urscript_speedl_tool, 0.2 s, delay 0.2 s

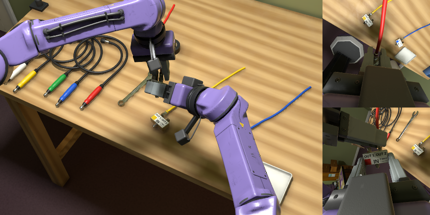R -67 811 681, -67 41 61, 66 71 25, 54. L -64 806 730, 9 100 3, 99 -9 -8, 17. Camera 1865, -6 79 61, 100 8 0

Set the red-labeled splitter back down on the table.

speedl(in_tool([0.000, 0.000, 0.000, 0.00, 0.00, 0.00]), a=5) # right
rq_move(135) # right
speedl(in_tool([-0.004, -0.002, 0.000, 0.00, 0.00, 0.00]), a=5) # left
rq_move(234) # left
